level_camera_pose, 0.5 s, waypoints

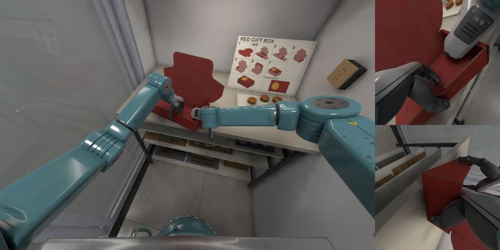R 91 475 463, 51 61 60, -84 20 50, 5, tips 16 38 123, 21 59 124, 5 57 124. L -62 467 456, -14 98 -14, -53 -19 -83, 52, tips 15 -14 124, 21 -82 126, 5 -79 125. Base. Head 0 50. Camera 1304, 0 77 64, 100 0 0
R523619366551561560416520550005t500500500i500500500m500500500 L485617364486598486447481417052t500500500i500500500m500500500 B500500500 E500500

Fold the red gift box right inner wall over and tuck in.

R523619367550560563414522546000t502526487i499482492m500492496 L481598362485598487446481418060t500504500i500497500m500495500
